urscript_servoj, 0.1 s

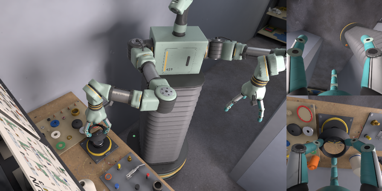R joints 88 -16 84 122 57 113 25, 375 -434 135, 6 -8 -100, 97 24 4, 62, tips 0 -39 146, 34 19 146, -34 19 146. L joints 109 51 -86 118 -115 126 -65, 404 241 261, 0 0 -100, 0 -100 0, 142, tips 0 82 147, 71 -41 147, -71 -41 147. Torso joints 385. Base. Camera 974 -329 929, -71 13 -69, 12 99 5
servoj([1.5362, -0.2854, 1.4691, 2.1225, 0.9890, 1.9688, 0.4298]) # right
rq_move(144) # right
set_thumb([0.000, -0.039, 0.146]) # right
set_index([0.034, 0.019, 0.146]) # right
set_middle([-0.034, 0.019, 0.146]) # right
servoj([1.9034, 0.8973, -1.4982, 2.0674, -2.0001, 2.1934, -1.1317]) # left
rq_move(0) # left
set_thumb([0.000, 0.082, 0.147]) # left
set_index([0.071, -0.041, 0.147]) # left
set_middle([-0.071, -0.041, 0.147]) # left
set_torso([0.385])
set_base([0.000, 0.000, 0.0000])

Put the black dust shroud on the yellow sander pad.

servoj([1.5080, -0.2890, 1.4774, 2.1253, 1.0202, 1.9687, 0.4337]) # right
rq_move(170) # right
set_thumb([0.000, -0.028, 0.143]) # right
set_index([0.019, 0.010, 0.141]) # right
set_middle([-0.019, 0.011, 0.142]) # right
set_base([0.000, 0.000, 0.0004])
